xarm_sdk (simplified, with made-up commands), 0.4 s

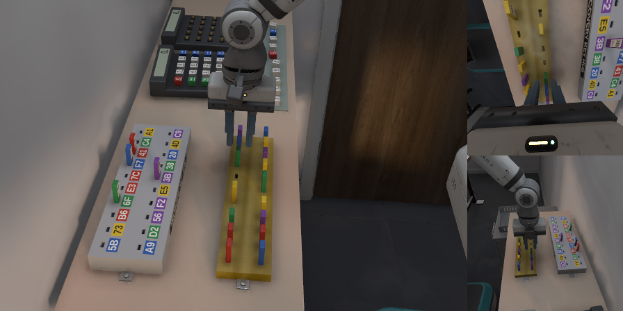R 566 -30 46, 1 0 -100, 100 6 1, 23. Camera 498 773 636, 8 -78 -62, -99 -12 3
arm.set_servo_cartesian([565.6, -30.1, 46.4, 179.6, 0.2, 93.2])
arm.set_gripper_position(177)

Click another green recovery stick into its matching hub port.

arm.set_servo_cartesian([566.8, -29.5, 31.7, 179.7, 0.1, 93.2])
